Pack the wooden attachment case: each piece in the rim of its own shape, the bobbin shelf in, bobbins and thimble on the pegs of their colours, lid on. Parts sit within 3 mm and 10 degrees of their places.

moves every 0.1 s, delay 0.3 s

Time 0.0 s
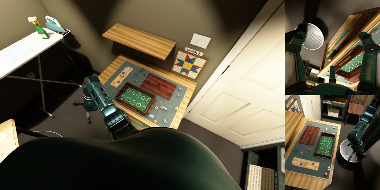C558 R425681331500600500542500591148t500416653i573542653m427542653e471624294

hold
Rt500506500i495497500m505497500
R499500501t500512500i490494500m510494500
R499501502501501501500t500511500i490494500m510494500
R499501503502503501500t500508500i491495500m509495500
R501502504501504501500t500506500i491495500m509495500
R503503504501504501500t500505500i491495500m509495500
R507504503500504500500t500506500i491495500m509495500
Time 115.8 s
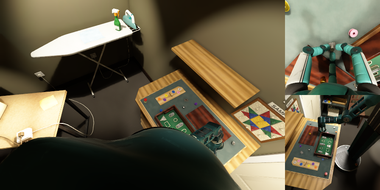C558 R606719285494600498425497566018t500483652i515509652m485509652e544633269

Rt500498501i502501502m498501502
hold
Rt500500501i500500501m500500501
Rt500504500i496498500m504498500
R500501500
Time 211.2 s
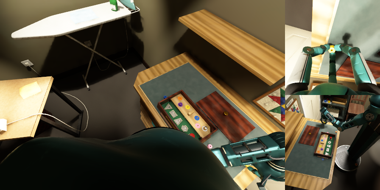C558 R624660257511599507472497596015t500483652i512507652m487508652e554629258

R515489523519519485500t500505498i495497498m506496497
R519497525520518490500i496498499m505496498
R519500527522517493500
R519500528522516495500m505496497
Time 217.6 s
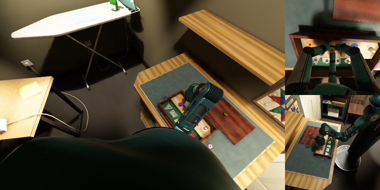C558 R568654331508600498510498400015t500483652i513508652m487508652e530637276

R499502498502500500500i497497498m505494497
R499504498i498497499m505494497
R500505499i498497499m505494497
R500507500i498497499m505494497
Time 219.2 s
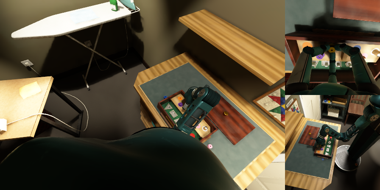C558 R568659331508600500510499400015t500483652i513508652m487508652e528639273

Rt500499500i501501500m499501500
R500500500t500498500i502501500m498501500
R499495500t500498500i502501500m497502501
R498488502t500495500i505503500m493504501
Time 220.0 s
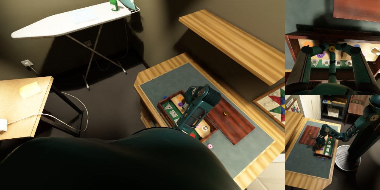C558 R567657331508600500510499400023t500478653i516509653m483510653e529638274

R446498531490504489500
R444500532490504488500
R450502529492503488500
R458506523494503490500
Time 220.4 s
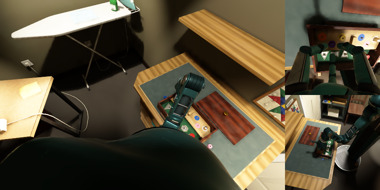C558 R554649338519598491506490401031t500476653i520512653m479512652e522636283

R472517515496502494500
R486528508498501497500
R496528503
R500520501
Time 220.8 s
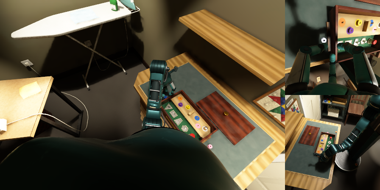C558 R533650350534591477498477403031t500476653i520512653m479512652e509633293

R500510500
hold
R500500500
hold
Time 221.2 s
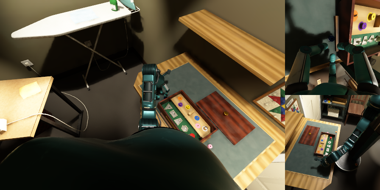C558 R529661352536590475496475403031t500476653i520512653m479512652e506634291

hold
Rt500503500i498499500m502499500
R500501499t500505500i495497500m504498500
R501501498t500505500m504498500
R501502497t500505500i495497500m504497500
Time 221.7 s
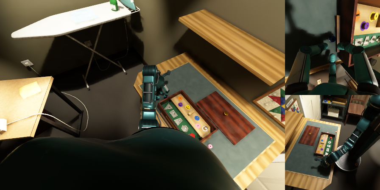C558 R529662352536590475496475403031t500476653i520512653m479512652e506634290

R502502497t500505500i495497500m504497500
R502503497t500505500i495497500m504497500
R502506497t500505500i495497500m505497500
R501508497t500505500i495497500m505497500
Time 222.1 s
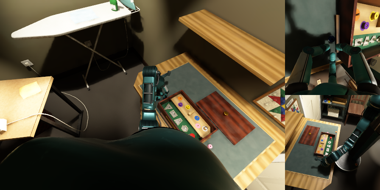C558 R530662351536590475496475403019t500483653i515509653m484509653e506635289

R501509498t500506500i495497500m505497500
R501509499t500506500i495497500m505497500
R501507499t500505500i495497500m505497500
R502505500t500502499i498499498
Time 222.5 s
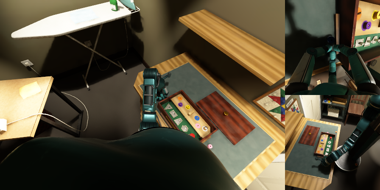C558 R530665350536590475496475403006t500489653i509505653m489506653e506636287

R504503502t500506497i492496496m506496497
R506502503499499500500t500509495i487493492m511494493
R508502504499494500500t500513494i483490490m515491490
R509502504500488500500t500513493i483490489m515491490
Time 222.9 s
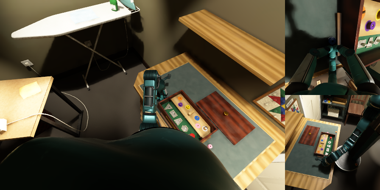C558 R531667350536590475496475403000t500493653i507504654m492504654e507636286

R510501503500481500500
R511501502500476500500
R511501504500475500500
R510501506500478500500
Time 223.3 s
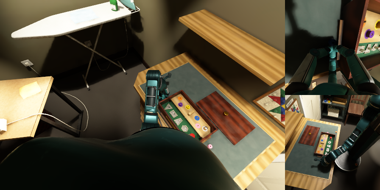C558 R534667352539590480508475404000t500494653i506504653m493504653e508636286

R509501508500486500500
R507501509500494500500
R505501509500498500500
R504501508
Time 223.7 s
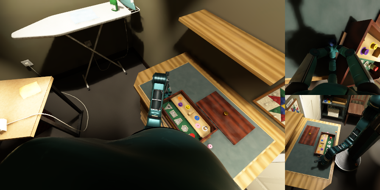C558 R538667354544590493539474412000t500494653i506504653m493504653e510638283

R503501505t500506497i491495495m507496496
R502501503t500504498i494496496m505497497
R501500501t500508496i489494493m509495494
R500498499t500512493i483490489m515491490
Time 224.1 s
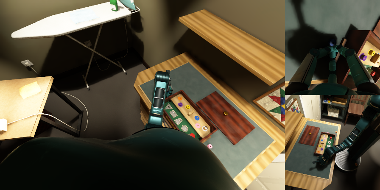C558 R540667358544590495542474413000t500494653i506504653m493504653e512637285

R499494499t500513493
R499490499
R499489499
R500491500
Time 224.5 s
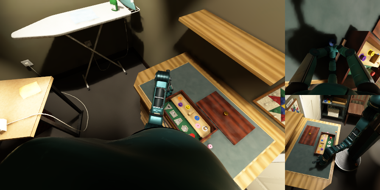C558 R540667357544590495542474413000t500494653i506504653m493504653e512637285

hold
hold
Rt500507497i491495495m507496496
Rt500504498i494496497m504497498
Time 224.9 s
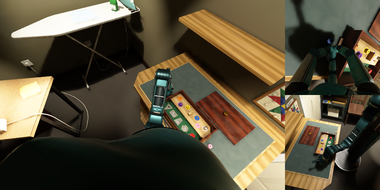C558 R540663357544590495542475413000t500494653i506504653m493504653e512636287

Rt500504498i494497497
R501499501500499502500t500499498i499499497m500500498
R503499502501498506500t500490499i507504499m493504499
R507500505501497514500t500485499i513507499m488507499
R510500508500495522500
R511499509501494525500m493504501
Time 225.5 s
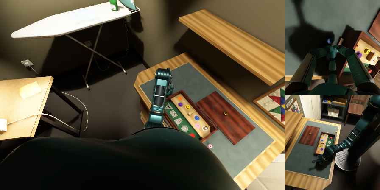C558 R540663357543590495543475413000t500492653i507504653m492504653e512636287

R511499508502494524500
R508501505502495517500
R504502502501498509500t500501501i499500500m501500500
R500503501
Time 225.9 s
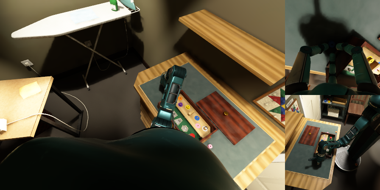C558 R543663360516599498554489416027t500478652i519511652m482511652e521632291

hold
R500502500
hold
hold
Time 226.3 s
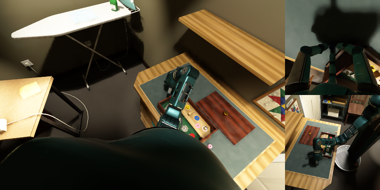C558 R545664362500600500558500419027t500478653i519511652m481511652e527629293

hold
hold
R499502499501499500500
R499504499
R499506499
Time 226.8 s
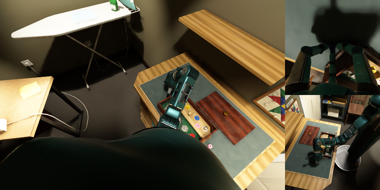C558 R545664362500600500558500418026t500479653i519511652m481511652e527629292

R499507499
R500507499
R500505500
hold
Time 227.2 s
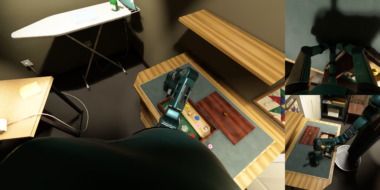C558 R544666362500600501559500419026t500479653i519511652m481511652e527630291

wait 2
Rt500506500i496498500m504498500
R500501500
Rt500506500i496498500m504498500
R500500499t500506500i496498500m504497500
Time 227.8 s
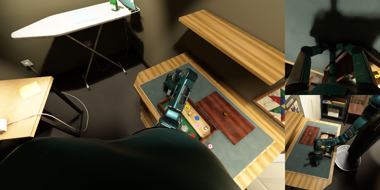C558 R544668362500600500559500419026t500479653i519511652m481511652e526631291

R500499499t500507499i498499500m501500500
Rt500504498i496498498m504498498
R501498500t500505496i491495495m509495495
R500496500t500505496i491495495m511494494
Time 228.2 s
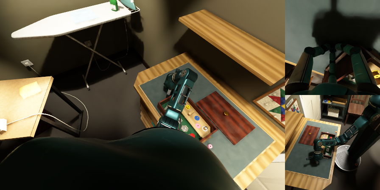C558 R544668362500600501559501419017t500485654i515509653m485509653e527631291

R500495500i492496496
R500496500i492496496m509495495
Rt500505498i492497496
Ri492497496
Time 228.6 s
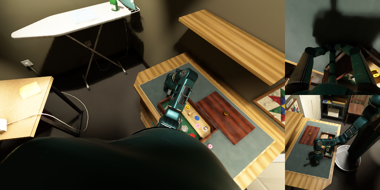C558 R544667361500600500559500419015t500487652i514508652m485509653e527631291

hold
Ri492497497
R500499500i492497497
R500494500i492497497
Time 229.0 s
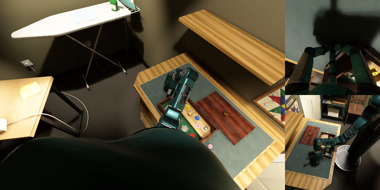C558 R544666361500600500559500419015t500486652i514508652m485509652e527630291

R500487500i492497496m510495496
R501473499i492497496m510495496
R503461496500502500500i492497496m510496496
R510464486500506500500i492498496m510495495
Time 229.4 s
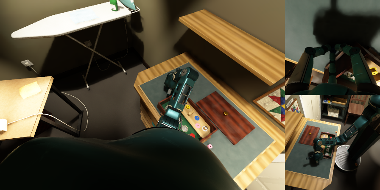C558 R544665361500600500559500419015t500486652i514508652m485509652e527630291

R518474474500511500500i492498496m510495495
R527487463500516500500i492498496m510495495
R533496455501520500500i491498496m510496495
R535500451501523500500t500504498i491498496m510496495
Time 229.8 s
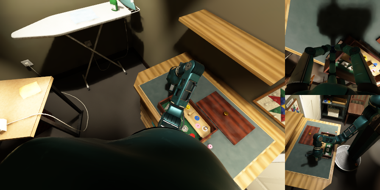C558 R546651359500600501555501417015t500486652i514508652m485509653e529628293

R535500450500524500500i491498497m510496495
R535500451500524500500i491498497m510496495
R534501452500524500500i491498496m510496495
R530501458500522500500i491498496m510496495
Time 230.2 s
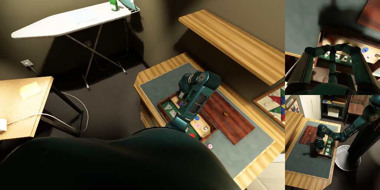C558 R560648340501600503529503404014t500486652i514508652m485509652e533633282

R524502466500518500500i491498496m510496495
R516507479500511500500i491499496m510496495
R508513490499505500500i491499496m510496495
R502514497i491499496m510496495
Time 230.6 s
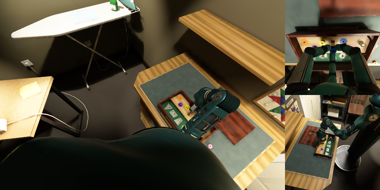C558 R574648320501600504495504400015t500486652i514508652m485509652e535637271

R500511500i491499496m510496495
R500507501500500499500i491499496m510496495
Ri491499496m510496495
R500501500i491499497m510496496
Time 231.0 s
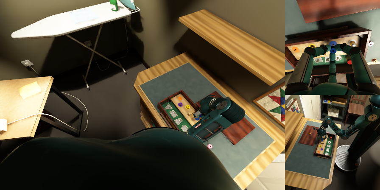C558 R578652314501600503484503401015t500486652i514508652m485509652e534638267

Ri491499497m510496496
Ri491499497m510496496
Ri491499496m511495495
Rt500503499i491499496m511495495
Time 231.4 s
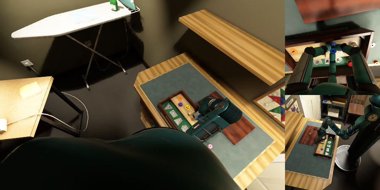C558 R579654314502600503484504401015t500486652i514508652m485509652e532639266

Ri491499496m511496495
Ri491499497m511496495
Ri491499497m511496495
Ri491499497m511496495
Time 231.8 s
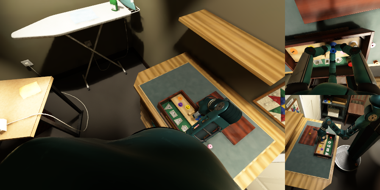C558 R579654314502600503484503401015t500486652i514508652m485509652e532639266

Ri491499496m511496495
Ri491499496m511496495
Ri491499496m511496495
Ri491499497m511496495
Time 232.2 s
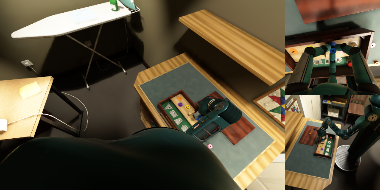C558 R579654314502600503484504401015t500486652i514508652m485509652e532639266

Ri491499497m511496495
Ri491499497m511496495
Ri491499496m511496495
R499501499502500500500i491499496m511496495
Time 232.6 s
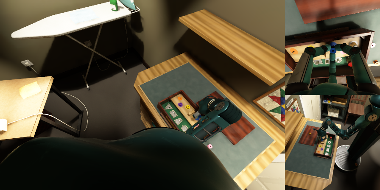C558 R579654314502600503484504401015t500486652i514508652m485509652e532639266

R498502498503500499500i491499496m511496495
R499503499502500499500i491499497m511496495
R499505500i491499497m511496495
R500507500i491499497m511496495
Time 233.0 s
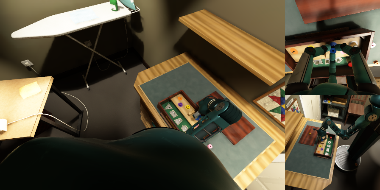C558 R578654314502600504484505401015t500486652i514508652m485509652e532639266

R500509500t499504498i491499496m511496495
R500508500t499504498i491499496m511496495
R500506500i491499496m511496495
Rt499503499i491499497m511496495
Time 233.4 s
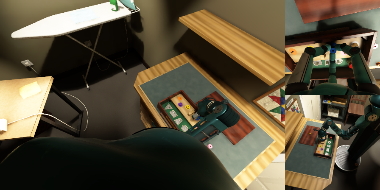C558 R578656314503600506484507402015t500486652i514508652m485509652e530640264

Rt499503499i491499497m511496495
R500500500i491499497m511496495
Rt499504498i491499496m511496495
Rt499504498i491499496m511496495
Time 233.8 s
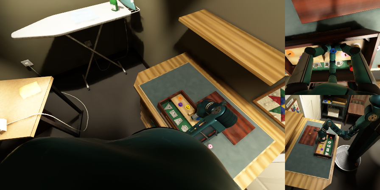C558 R578659314503600506484506402015t500486652i514508652m485509652e529641263

Rt499504498i491499496m511496495
Rt500503499i493499497m508497496
Rt500501500i498500499m503499499
R500501500t500499500i501500500m499500500
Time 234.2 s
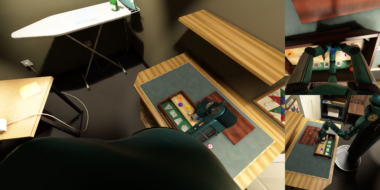C558 R578659314503600506484506402015t500486652i514508652m485509652e529641263

Rt500499500m499501500
R500499500t500498500i501501500m498501500
R500494499t500497500i502501500m497501500
R501488497t500493500i505503500m495503500
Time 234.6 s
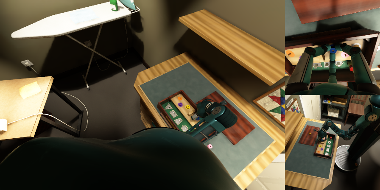C558 R578659314503600506484507402016t500485653i515509652m484509652e529641263

R503480490500502500500t500492500i505503500m495503500
R506476481500504500500m497502500
R510482466500506499500
R514491453500509499500
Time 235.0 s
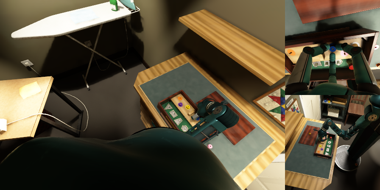C558 R578656314503600506484507402023t500481653i517510652m482511652e530640264

R515498447499510499500
R516501446497511500500
R514506453497510501500
R511514463497508503500
